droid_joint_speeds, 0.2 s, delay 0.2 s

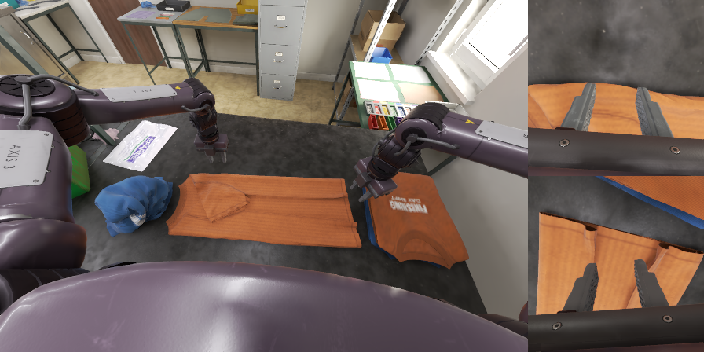R joints 103 60 -114 111 -76 1 27, 437 -280 120, 0 0 -100, -92 -39 0, 39. L joints 97 35 -117 78 -68 10 -44, 559 240 80, 0 0 -100, 6 -100 0, 43. Torso joints 783. Base. Head 6 56. Camera 127 7 642, 55 6 -83, 10 -99 0

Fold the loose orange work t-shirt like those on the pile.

[0.00, 0.00, 0.00, 0.00, 0.00, 0.00, 0.00, 0.65, 0.06, 0.01, 0.05, 0.09, -0.08, 0.00, 0.07, 0.61, 0.000, 0.000, 0.000, 0.00, 0.00, 0.00]
